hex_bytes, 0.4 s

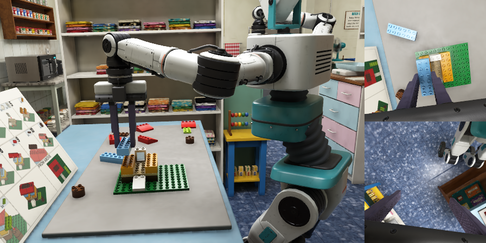R 368 141 1573, 0 100 0, -62 0 -78, 128. L -164 264 818, 0 100 0, 100 0 3, 31. Base. Camera 1222, -1 25 97, 100 3 0

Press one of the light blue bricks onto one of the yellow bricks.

80080080080080080000080281B80B8028067A4FFE800800800
